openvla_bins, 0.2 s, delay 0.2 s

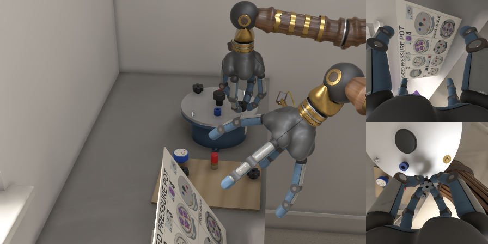R 179 -56 1849, 3 85 52, 86 24 -44, 26, tips 0 -23 178, 25 1 179, 0 24 178, -26 1 179. L 142 108 1328, -63 66 41, 45 -12 88, 195, tips 0 110 179, 110 0 179, 0 -110 179, -110 0 179. Base. Camera 1078, -2 -85 -52

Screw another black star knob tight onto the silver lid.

128 131 130 128 128 128 16 128 128 128 128 128 128 128 128 128 128 128 128 128 128 128 128 128 128 255 128 128 128 128 128 128 128 128 128 128 128 128 128 128 128
